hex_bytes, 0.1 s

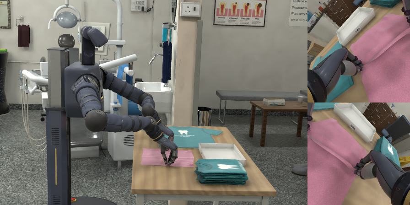R 94 686 1841, 0 100 0, 99 0 12, 0, tips 15 38 125, 21 50 125, 6 53 126, -12 47 121, -28 49 109. L 90 690 2055, 0 100 0, -99 0 10, 0, tips 16 -41 125, 22 -52 126, 3 -46 124, -13 -47 122, -27 -49 109. Base. Camera 705, 1 21 98, 100 -3 0

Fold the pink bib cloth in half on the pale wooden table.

8047F67FE800800800FFF7EE78C84B80485682780184381A7F982D80A7F982C80D800800800800800800FFF800800800800800800800800800800800800800800800800800800
